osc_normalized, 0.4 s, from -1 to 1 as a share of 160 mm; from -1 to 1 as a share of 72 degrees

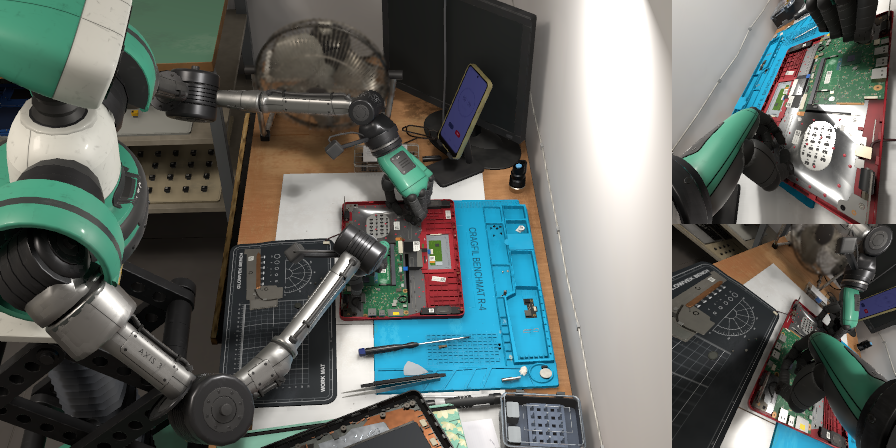R 444 53 27, 0 0 -100, 6 100 0, 0, tips 17 40 105, 19 52 108, 7 45 64, -10 42 57, -21 41 52. L 541 238 8, 1 0 -100, -67 75 -1, 2, tips 17 -35 106, 18 -59 108, 6 -44 74, -10 -40 66, -22 -39 60. Base. Camera 446 -1099 1246, -2 73 -68, 100 -3 -6

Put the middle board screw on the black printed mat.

[-0.004, -0.001, 0.025, 0.000, 0.000, 0.000, 1.00, 0.000, 0.000, 0.000, 0.000, 0.000, 0.000, 0.000, 0.000, 0.000, 0.000, 0.000, 0.000, 0.000, 0.000, 0.000, 0.000, 0.000, 0.000, 0.000, 0.000, 0.000, 0.93, 0.000, 0.000, 0.000, 0.000, 0.000, -0.006, 0.000, 0.000, 0.000, 0.000, 0.000, 0.000, 0.000, 0.000, 0.000, 0.000, 0.000, 0.000]
